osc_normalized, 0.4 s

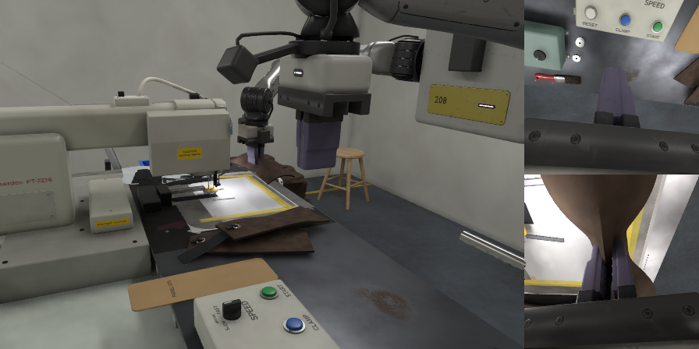R 437 -394 98, 1 0 -100, -97 -23 0, 7. L 653 291 289, 0 0 -100, 0 -100 0, 0. Camera 869 638 390, -39 -88 -29, -92 40 2

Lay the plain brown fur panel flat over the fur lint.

[0.030, 0.563, 0.054, 0.007, -0.001, 0.117, 0.87, 0.000, 0.000, 0.000, 0.000, 0.000, 0.000, 1.00]
